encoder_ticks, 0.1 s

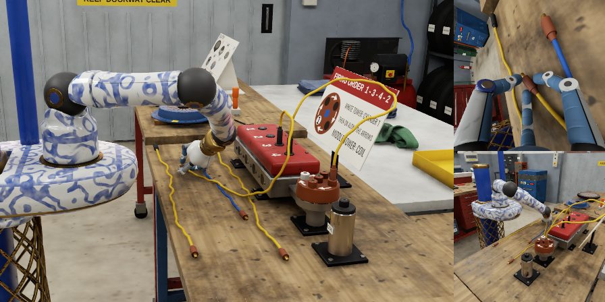R joints 32 80 56 105 -20 37 83, 399 258 835, -34 68 -64, 29 -58 -76, 25, tips 0 -23 146, 19 5 145, -19 5 145. Torso joints 582. Base. Camera 151 -1378 1437, 22 92 -31, 98 -22 2
2408,2956,2688,3248,1816,2467,2990,25,0,-23,146,19,5,145,-19,5,145,582,0,0,2048

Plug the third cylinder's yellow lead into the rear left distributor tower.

2405,2960,2685,3246,1814,2464,2990,7,0,-13,142,7,4,141,-8,4,141,581,0,0,2048
